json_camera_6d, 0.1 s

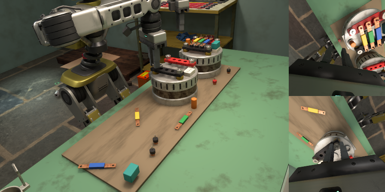R 38 -118 861, 11 85 52, -46 -42 78, 19. L 161 -314 1080, 10 85 51, 21 48 -85, 29. Base. Camera 1338, -10 -85 -52
{"right": {"position": [0.038, -0.118, 0.861], "rotation": [-0.881, 0.325, -0.343, -0.459, -0.417, 0.784], "gripper": 0.019}, "left": {"position": [0.161, -0.314, 1.080], "rotation": [0.971, -0.197, 0.133, 0.214, 0.483, -0.849], "gripper": 0.029}, "base": [0.000, 0.000, 0.000]}

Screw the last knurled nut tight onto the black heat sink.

{"right": {"position": [0.038, -0.118, 0.861], "rotation": [-0.991, 0.136, -0.009, -0.078, -0.508, 0.858], "gripper": 0.012}, "left": {"position": [0.161, -0.314, 1.080], "rotation": [0.971, -0.197, 0.133, 0.214, 0.483, -0.849], "gripper": 0.030}, "base": [0.000, 0.000, 0.000]}
